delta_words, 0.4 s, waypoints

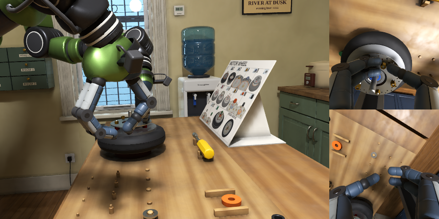R -77 115 414, 0 100 0, -81 0 -59, 16, tips 0 -17 130, 12 16 131, -12 16 131. L -66 177 772, -1 100 2, 18 2 -98, 10, tips 0 14 129, 12 -13 130, -12 -13 131. Base. Camera 284, -1 18 98, 100 4 0

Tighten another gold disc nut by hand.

R right 1 open 1t500501500i500500500m500500500 L right 2 up 1 near 1 tipnear 1 ccw 19 tipright 1 close 1t500501501i500500500m500500500 B500500500
